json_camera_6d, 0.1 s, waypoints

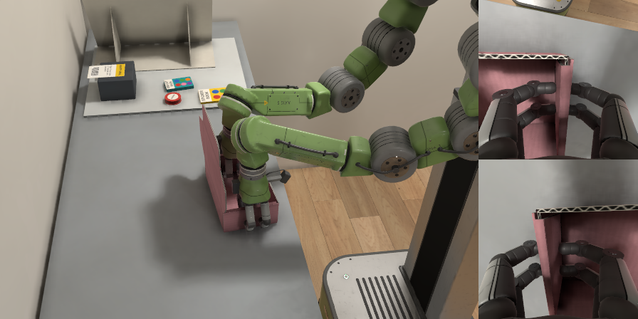R -23 25 1507, -7 64 77, 22 76 -61, 6, tips 19 -13 127, 18 8 122, -18 9 122, -18 -13 126. L 34 154 1352, 2 82 57, 24 55 -80, 5, tips 18 12 127, 18 -10 126, -18 -10 126, -18 12 127. Base. Camera 987, 0 -77 -63
{"right": {"position": [-0.023, 0.025, 1.507], "rotation": [0.973, -0.122, 0.197, 0.219, 0.760, -0.612], "gripper": 0.006, "thumb": [0.019, -0.013, 0.127], "index": [0.018, 0.008, 0.122], "middle": [-0.018, 0.009, 0.122], "ring": [-0.018, -0.013, 0.126]}, "left": {"position": [0.034, 0.154, 1.352], "rotation": [0.970, -0.151, 0.189, 0.242, 0.548, -0.801], "gripper": 0.005, "thumb": [0.018, 0.012, 0.127], "index": [0.018, -0.010, 0.126], "middle": [-0.018, -0.010, 0.126], "ring": [-0.018, 0.012, 0.127]}, "base": [0.000, 0.000, 0.000]}

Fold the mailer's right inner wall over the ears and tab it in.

{"right": {"position": [-0.022, 0.025, 1.507], "rotation": [0.975, -0.136, 0.178, 0.218, 0.758, -0.614], "gripper": 0.001, "thumb": [0.019, -0.002, 0.122], "index": [0.018, -0.004, 0.119], "middle": [-0.018, -0.004, 0.118], "ring": [-0.018, 0.006, 0.117]}, "left": {"position": [0.031, 0.157, 1.354], "rotation": [0.971, -0.153, 0.181, 0.236, 0.557, -0.796], "gripper": 0.000, "thumb": [0.019, 0.002, 0.121], "index": [0.019, 0.005, 0.115], "middle": [-0.017, 0.004, 0.117], "ring": [-0.017, -0.006, 0.116]}, "base": [0.000, 0.000, 0.001]}
